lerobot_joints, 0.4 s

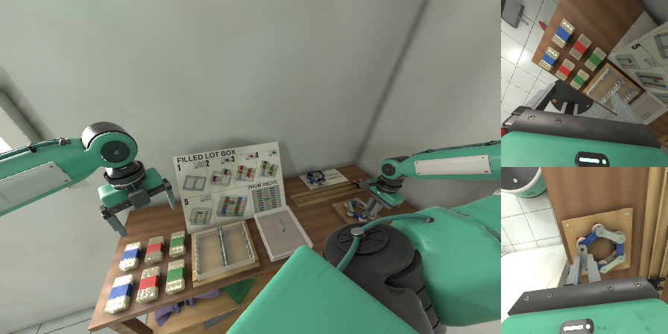R joints 53 135 -94 113 105 -51 -92, 108 -707 69, 0 0 -100, 90 -44 0, 12. L joints 98 11 -84 98 99 -96 88, 497 -64 235, 0 0 -100, 0 -100 0, 110. Torso joints 541. Base. Camera 117 -63 589, 59 -56 -58, -69 -73 0
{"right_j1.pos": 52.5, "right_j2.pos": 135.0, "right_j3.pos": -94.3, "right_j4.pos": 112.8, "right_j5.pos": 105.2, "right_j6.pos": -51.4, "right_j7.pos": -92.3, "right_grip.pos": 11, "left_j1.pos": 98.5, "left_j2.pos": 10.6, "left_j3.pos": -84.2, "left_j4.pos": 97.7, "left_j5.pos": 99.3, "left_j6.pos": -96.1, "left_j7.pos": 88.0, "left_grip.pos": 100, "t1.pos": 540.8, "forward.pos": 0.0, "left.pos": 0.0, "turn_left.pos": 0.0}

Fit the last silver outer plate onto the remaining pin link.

{"right_j1.pos": 52.5, "right_j2.pos": 134.4, "right_j3.pos": -94.9, "right_j4.pos": 112.6, "right_j5.pos": 104.8, "right_j6.pos": -50.9, "right_j7.pos": -91.8, "right_grip.pos": 0, "left_j1.pos": 98.5, "left_j2.pos": 10.6, "left_j3.pos": -84.2, "left_j4.pos": 97.7, "left_j5.pos": 99.3, "left_j6.pos": -96.1, "left_j7.pos": 88.0, "left_grip.pos": 100, "t1.pos": 540.8, "forward.pos": 0.0, "left.pos": 0.0, "turn_left.pos": 0.0}
